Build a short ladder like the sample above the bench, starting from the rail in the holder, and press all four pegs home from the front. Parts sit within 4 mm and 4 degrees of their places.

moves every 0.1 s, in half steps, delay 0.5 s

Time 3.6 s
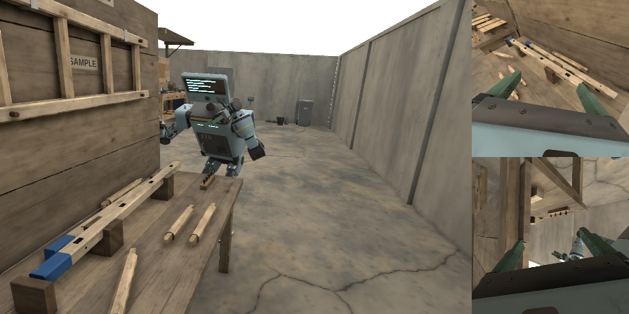C516 R373598732555545430569523569110e354627825 L465561630433546441452533581110e540604658

hold
R500496500 L500496500e507490500
R500484500e501490496 L502484501e520472503
R500468500e500478493 L500466503e529452505
R500456500e499466494 L502454501499500502500e528438506
R500448500500500500500e494456495 L500446500e524434505
R500444500e489452494 L500442500e516432502
R500448500e494456495 L500448500e513440503
R500454500499500502500e498460496 L500456500e511446506
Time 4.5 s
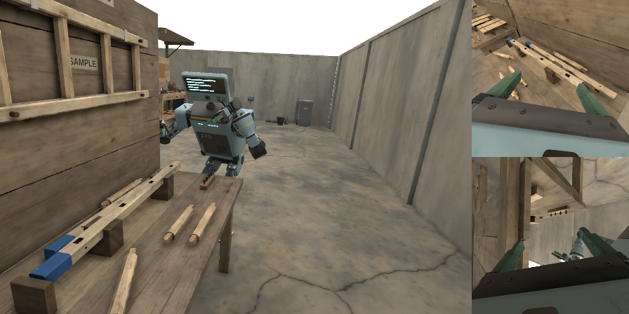C516 R373595732555545430569523569110e354626824 L466558630433546441452534581110e542601658

R500454500e500460497 L500456500e511448506
R500454500e500460497 L502454501e511448506
R500458500e501460498 L500458500e511450509
R500458500e503460500 L500458500e513448510
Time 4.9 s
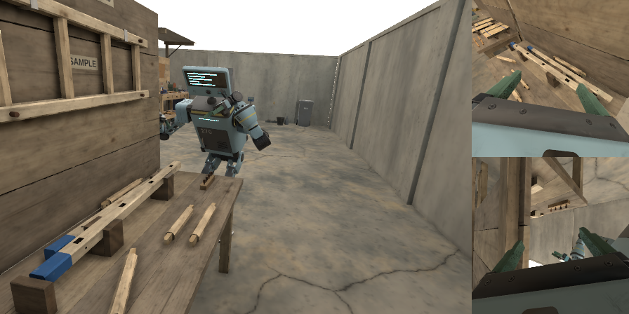C516 R373584732555545430569523569110e352617823 L466546630433545441452534581110e547587659

R500462500e504460501 L500462500e514450511
R500472500501500498500e510466503 L498474499e517458513
R500486500e510480503 L500490497501500498500e514474511
R500498500 L500502497e506490505
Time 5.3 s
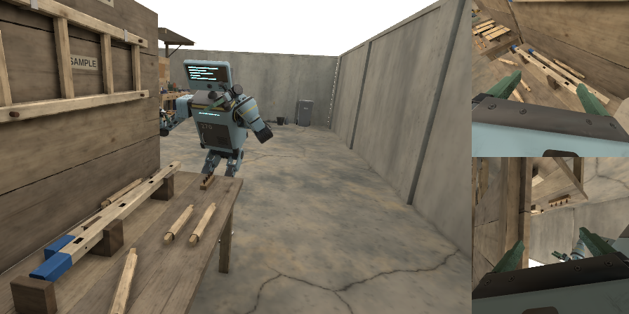C516 R373574732554545429569524568110e352608822 L466536631433545441452534581110e549575660

hold
hold
hold
hold
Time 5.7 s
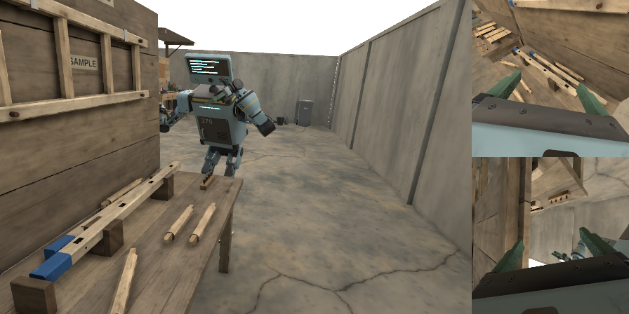C516 R373567732555545429569523568110e353600822 L465530631433545441452534581110e552565663

B499501500
B498503500
R500498500 B496507500
B494511500
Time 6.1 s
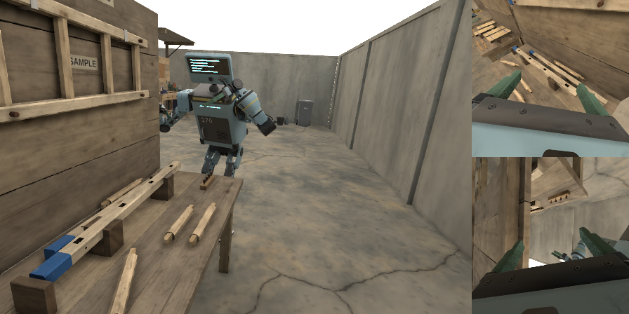C516 R373567732555545430569523569110e354599822 L465530630433546441452533581110e553564663

B491515500
B489518500
B487521500
B485524500
B483527501
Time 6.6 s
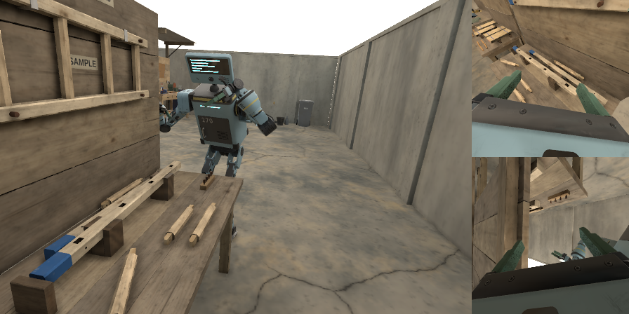C516 R374567732555545430569523569110e355599822 L467530630433546441452534581110e555564664

B482530501
B481532500
B480534500
B478536500
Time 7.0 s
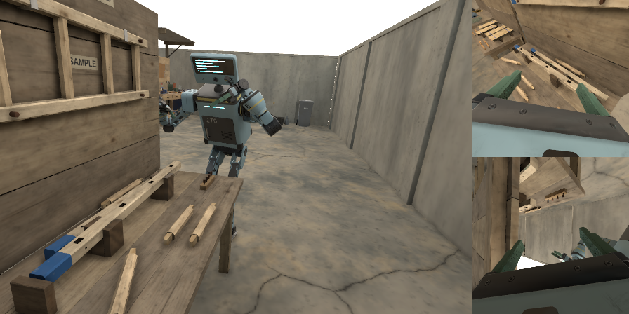C516 R383567733555545430569523569110e364599823 L475530631433546441452534581110e563564665

B477538500
B477538500
B476539501
B476539501
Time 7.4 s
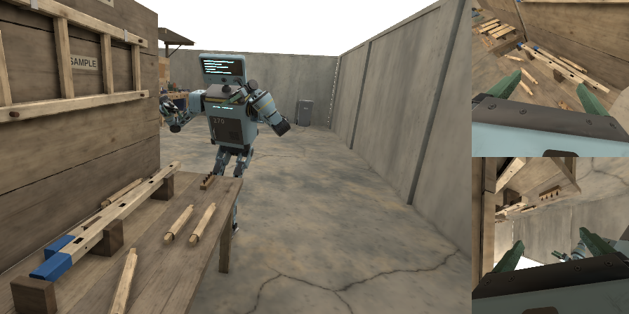C516 R398567735555545430569523569110e378599825 L490530633433546441452534581110e578564667

B476539500
B476539500
B477539500
B477538500
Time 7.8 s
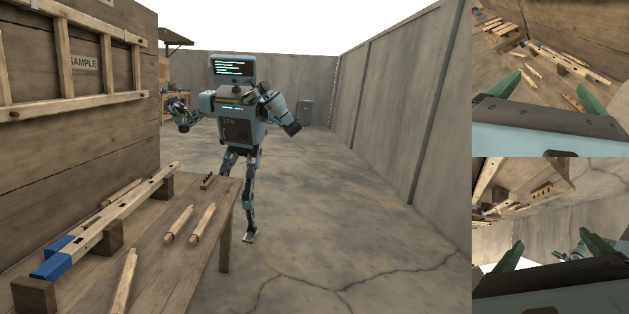C516 R414567737555545430569523569110e397599827 L506530635433546441452534581110e596564669

B478535500
B480533501
B481531501
B482530500
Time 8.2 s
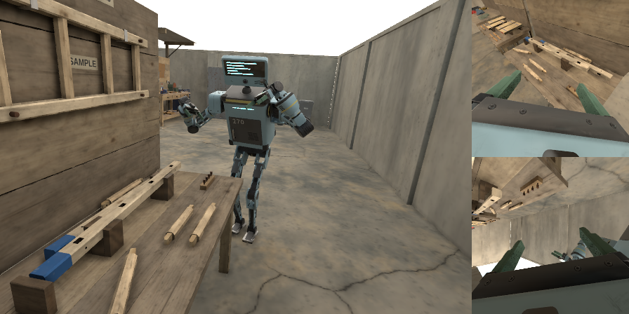C516 R436567740555545430569523569110e416599830 L528530638433546441452534581110e616564672

B484527500
B485524500
B487521500
B489518500
